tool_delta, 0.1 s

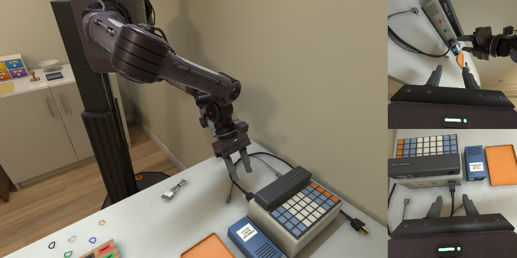R 139 505 509, 33 82 -47, -82 0 -58, 48. L 80 502 695, 21 31 -93, -41 -84 -37, 48. Camera 617, -1 55 83, 100 2 0

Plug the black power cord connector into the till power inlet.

R500500493500500500500 L500500500
